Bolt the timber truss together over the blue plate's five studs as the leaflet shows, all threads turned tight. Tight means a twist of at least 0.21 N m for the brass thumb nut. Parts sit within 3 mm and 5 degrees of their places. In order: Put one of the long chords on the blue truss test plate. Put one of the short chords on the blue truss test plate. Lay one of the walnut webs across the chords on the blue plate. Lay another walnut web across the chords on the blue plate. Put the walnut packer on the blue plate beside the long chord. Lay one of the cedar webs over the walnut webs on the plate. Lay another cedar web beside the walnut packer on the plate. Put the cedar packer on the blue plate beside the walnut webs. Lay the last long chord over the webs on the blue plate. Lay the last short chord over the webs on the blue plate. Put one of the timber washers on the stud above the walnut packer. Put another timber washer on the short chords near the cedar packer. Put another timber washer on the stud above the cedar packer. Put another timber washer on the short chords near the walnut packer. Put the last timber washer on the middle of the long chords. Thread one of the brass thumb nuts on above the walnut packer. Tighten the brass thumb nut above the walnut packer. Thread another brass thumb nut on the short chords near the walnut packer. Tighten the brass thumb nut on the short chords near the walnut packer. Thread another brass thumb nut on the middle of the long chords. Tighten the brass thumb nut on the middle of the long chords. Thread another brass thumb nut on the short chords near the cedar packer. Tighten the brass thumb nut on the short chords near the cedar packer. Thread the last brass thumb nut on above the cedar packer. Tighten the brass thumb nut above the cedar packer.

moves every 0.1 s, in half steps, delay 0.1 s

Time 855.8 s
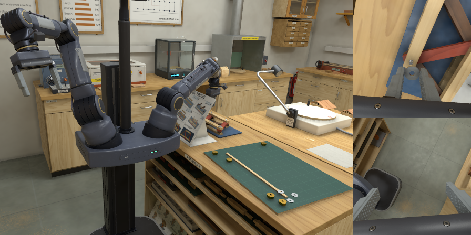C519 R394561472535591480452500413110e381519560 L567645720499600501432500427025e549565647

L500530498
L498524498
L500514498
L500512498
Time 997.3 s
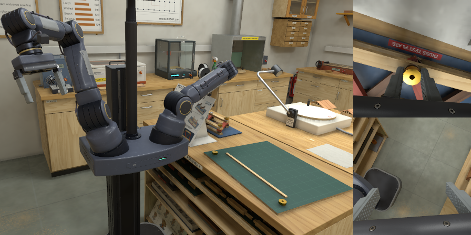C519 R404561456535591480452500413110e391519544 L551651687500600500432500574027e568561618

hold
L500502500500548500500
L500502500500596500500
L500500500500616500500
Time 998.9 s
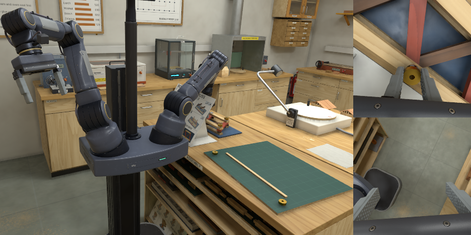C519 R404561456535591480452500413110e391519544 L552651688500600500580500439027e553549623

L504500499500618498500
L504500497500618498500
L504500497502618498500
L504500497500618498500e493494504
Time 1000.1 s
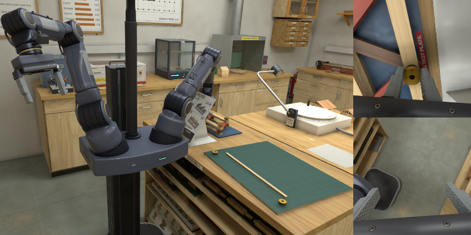C519 R404561456535591480452500413110e391519544 L552651687500600500402500478027e546544626

hold
hold
L502492498500500498511
hold
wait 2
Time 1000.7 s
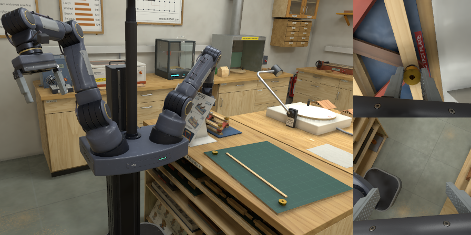C519 R404561456535591480452500413110e391519544 L552651687500600500402500479034e546544626

L500498498500490500500
L498500500500452500500
L498500500500412500500
L500500498500392500500
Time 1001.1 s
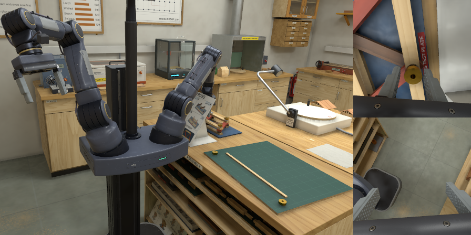C519 R404561456535591480452500413110e391519544 L552651688500600500410500456038e548545625

L500500498498388500500
L498500498498388500500
L498500500500386500500
L498500500500388500500
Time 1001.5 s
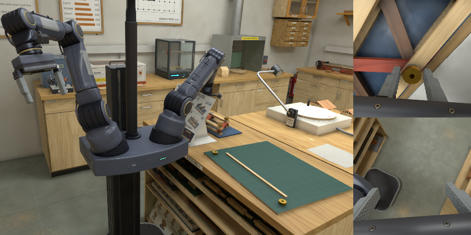C519 R404561456535591480452500413110e391519544 L552651688500600500473500404038e552547624

L498500498500388500500
L500498498498386500500e527520491
L500500498498386500500
L500500500500388500500
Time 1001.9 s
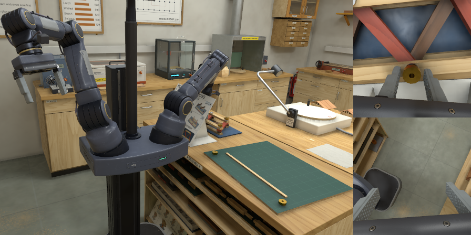C519 R404561456536591480452500413110e391519544 L552651688500600500555500416038e557551622

L500498500500388500500
L498500498498386500500
L498500498498386500500
L500500498500386500500
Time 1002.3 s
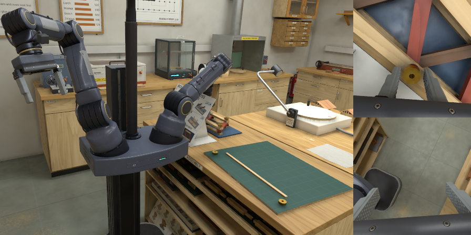C519 R404561456535591480452500413110e391519544 L552651688500600500599500484038e561554620

L500500498500386500500
L500500498500388500500
L500498500500386500500e523524491
L500500498498388500500
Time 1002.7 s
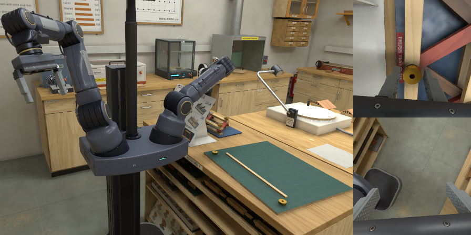C519 R404561456535591480452500413110e391519544 L552651688500600500577500563038e565558619

L500500498500386500500
L498500498500388500500
L500498498500388500500
L500500500500390500500
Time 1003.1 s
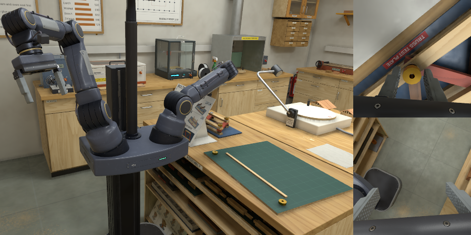C519 R404561456535591480452500413110e391519544 L552652688500600500503500600038e569563617

L500500500500386500500e515526495
L500500498500386500500
L500498498500394500500
L498498498500434500500
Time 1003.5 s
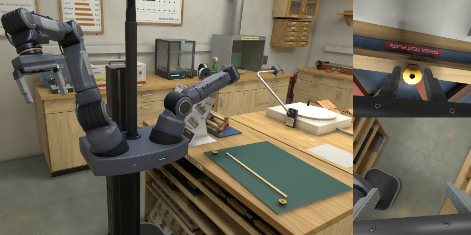C519 R404561456535591480452500413110e391519544 L552652688500600500428500570038e572567616

L498500498500476500500
hold
L500498498500500500500
hold
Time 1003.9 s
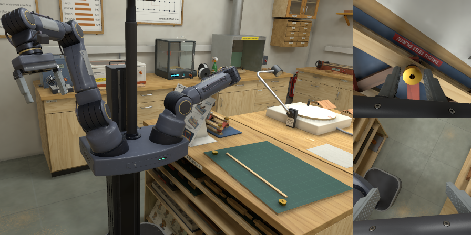C519 R404561456535591480452500413110e391519544 L552652688500600500416500554038e572568616

L500498500500500500485
hold
hold
hold
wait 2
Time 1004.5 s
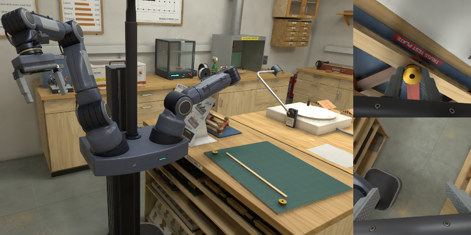C519 R404561456535591480452500413110e391519544 L552652688500600500416500554027e572568617

L500498498500508500494
L500498498500548500500
L500498498500590500500e492486502
L500498498500610500500
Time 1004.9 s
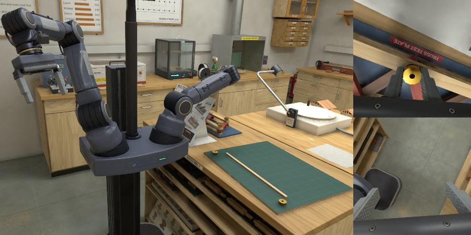C519 R404561456535591480452500413110e391519544 L552652688500600500439500579027e571566617

L498498498500614500500
L498498498502612498500e489480504
L498498498500614498500
L498498498500616500500
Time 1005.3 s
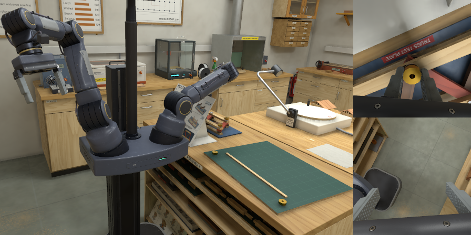C519 R404561456535591480452500413110e391519544 L552652688500600500520500598027e568562618

L498498498502614500500
L498498500502616500500
L498498500502616500500
L500498500502614500500
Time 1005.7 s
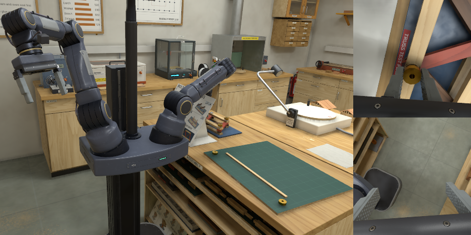C519 R404561456535591480452500413110e391519544 L552652688500600500587500549027e564557619

L500498500502616500500e485484505
L500498500502614500500
L500498500502614500500
L500498500502616498500
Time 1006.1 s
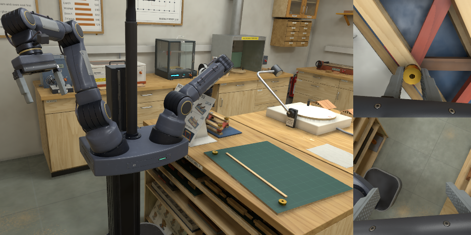C519 R404561456535591480452500413110e391519544 L552652688500600500594500467027e560554621

L500498500500616498500
L500498500500616500500
L500498500502616498500
L502498500502614498500
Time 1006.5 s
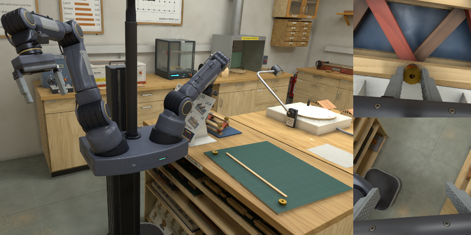C519 R404561456535591480452500413110e391519544 L551652688500600500535500406027e555550623

L502498500500612500500
L502498500500614500500
L502498500502614500500
L502498498502614498500e483490506
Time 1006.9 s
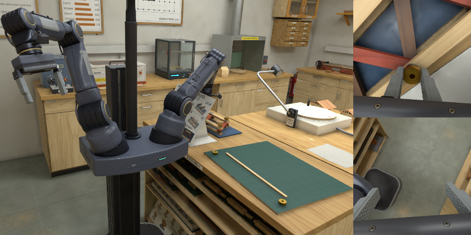C519 R404561456535591480452500413110e391519544 L551652688500600500453500412027e551547625

L502498498500616498500
L502498498500616500500
L502498498502606498500
L500498498500564498500
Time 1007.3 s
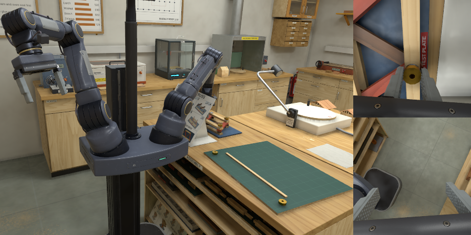C519 R404561456535591480452500413110e391519544 L552652688500600500403500477027e546545626

L500498498500524500500
hold
hold
L500498498500500500511
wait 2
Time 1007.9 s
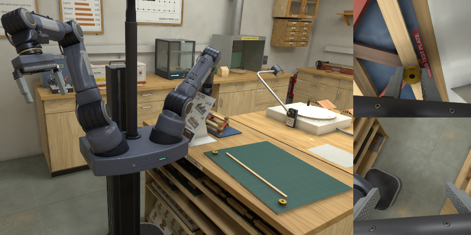C519 R404561456535591480452500413110e391519544 L552652688500600500401500487027e546545627

hold
hold
L500498498
L500498498500474500500
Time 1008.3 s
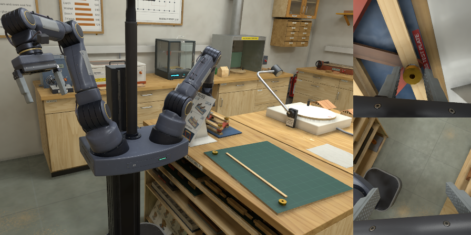C519 R404561456535591480452500413110e391519544 L552652688500600500401500487038e546545627

L500498498500430500500
L500500498500398500500
L500500498500388500500
L500500498500388500500
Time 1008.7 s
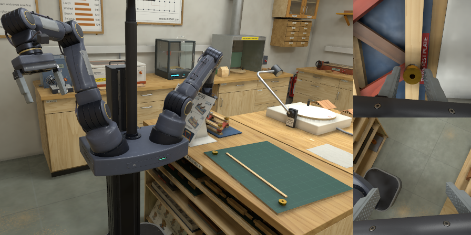C519 R404561456535591480452500413110e391519544 L552652688500600500422500437038e549546625

L500498498500388500500
L500498498500386500500
L500498498500384500500
L500500498500388500500
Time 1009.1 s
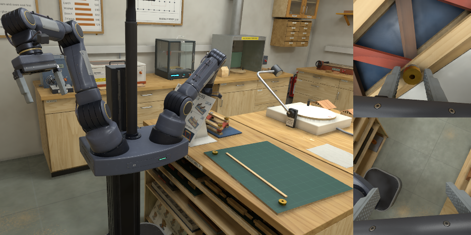C519 R404561456535591480452500413110e391519544 L552652688500600500496500400038e554549623

L500500498498388500500
L498500498498388500500
L498498500500386500500e525520491
L500498498500386500500
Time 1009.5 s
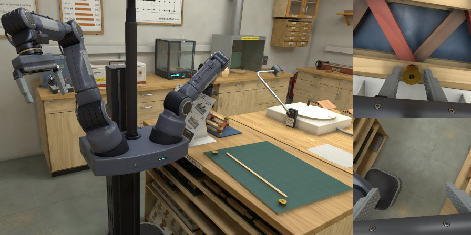C519 R404561456535591480452500413110e391519544 L552652688500600500572500431038e559552621

L500498498500390500500
L500498498500386500500
L500500498500386500500
L500500498500386500500
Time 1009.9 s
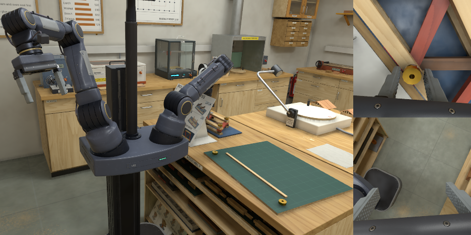C519 R404561456535591480452500413110e391519544 L552652688500600500600500509038e563556620

L498498500500390500500
L500498500500388500500e519524494
L500500498500386498500
L500500498500388498500
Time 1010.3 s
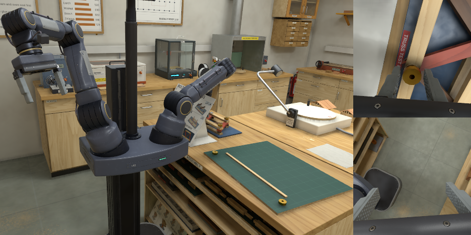C519 R404561456535591480452500413110e391519544 L552652688500600500561500579038e567560618

L498498498498386500500
L500498500498388500500
L500500498500388500500e517524493
L498498498500388500500
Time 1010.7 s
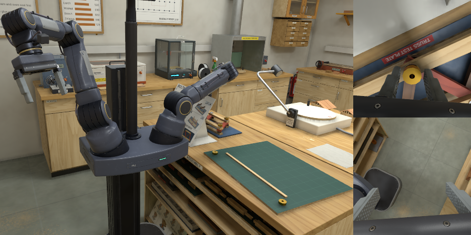C519 R404561456535591480452500413110e391519544 L552652688500600500480500598038e570565617

L500498498500388500500
L500498500500412500500
L500500498500458500500
hold
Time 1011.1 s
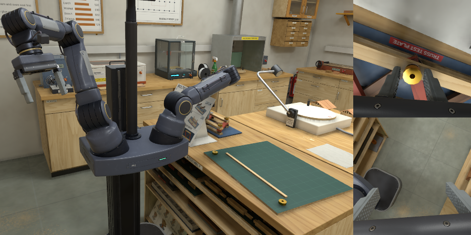C519 R404561456535591480452500413110e391519544 L552652688500600500422500562038e571568617

hold
L498498498500500500485
hold
hold
hold
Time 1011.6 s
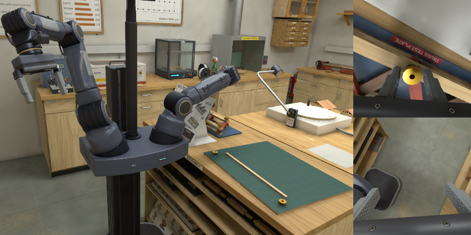C519 R404561456535591480452500413110e391519544 L552652688500600500421500561038e571568617

hold
hold
L500498498500508500500
L500498498500546500494e500498500
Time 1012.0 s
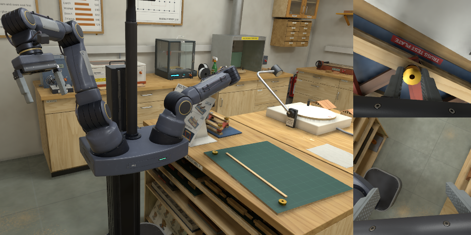C519 R404561456535591480452500413110e391519544 L552652688500600500422500563027e571567617

L500498498500588500500
L500498498500606500500
L500498498502610500500
L500498500502612500500
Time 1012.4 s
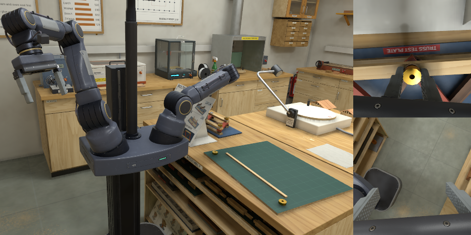C519 R404561456535591480452500413110e391519544 L552652688500600500483500599027e569564617

L500498498500612500500
L500498498500612500500e489484504
R500500498 L500498498502612500500
L500498498502612500500
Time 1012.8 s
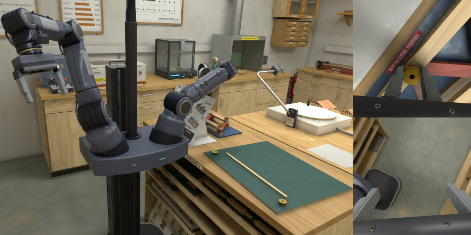C519 R404561456535591480452500413110e391519544 L552652688500600500562500579027e566560619

L500498498500612500500
L500498498500610498500
L500498498500610498500
L500498498500608500500
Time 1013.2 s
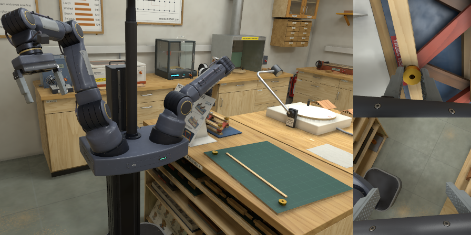C519 R404561456535591480452500413110e391519544 L552652688500600500600500506027e562555620

L500498498502610500500e485486505
L500498498502612498500
L500498498500610498500
L500498498500612500500
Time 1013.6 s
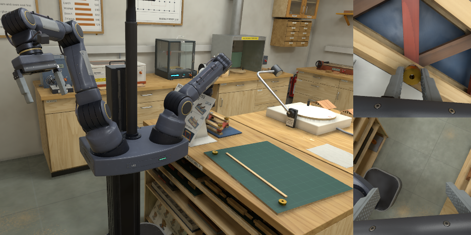C519 R404561456535591480452500413110e391519544 L552652688500600500572500431027e558552622

L500498498500610500500
L500498498500608500500
L500498498500610500500
L500498498500612500500
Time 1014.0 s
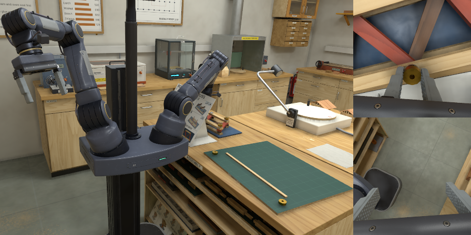C519 R404561456535591480452500413110e391519544 L552652688500600500497500400027e554549624

L500498498500610498500
L500498498500612498500
L500498498502612500500
L500498498502612500500
